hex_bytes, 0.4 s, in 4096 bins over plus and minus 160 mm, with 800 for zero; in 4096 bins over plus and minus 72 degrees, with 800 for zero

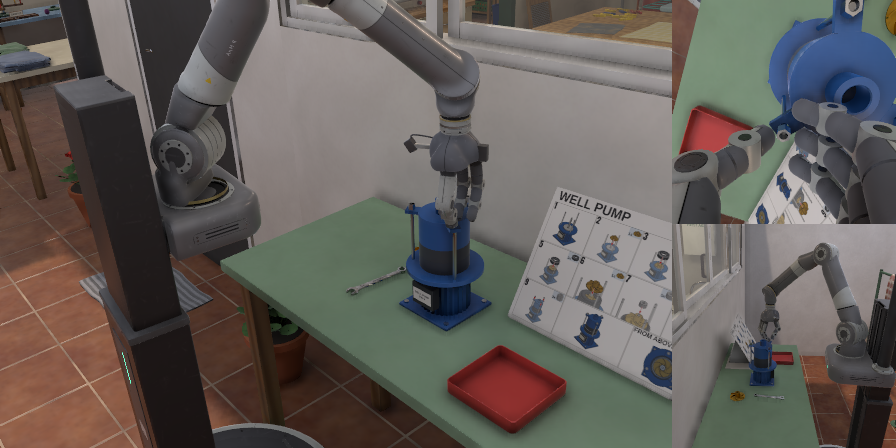R 192 621 1235, 0 100 0, 48 0 88, 18, tips 0 -21 176, 30 16 177, 0 20 179, -30 17 177. Camera 891, -4 45 89, 100 8 0

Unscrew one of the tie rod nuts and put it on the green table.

7FC8008048007FACE6E1180080080080080C803800800800800800800
